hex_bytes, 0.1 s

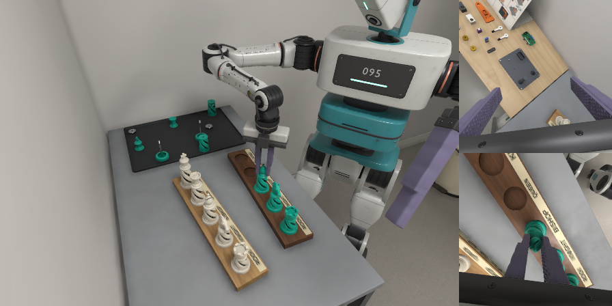R 100 602 672, 0 100 0, 95 0 -32, 22. L 257 286 199, -42 82 -38, -91 -40 14, 128. Camera 1506, -1 62 79, 100 1 0

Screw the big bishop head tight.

8008008007FE801AE5FFF800800800800800800000
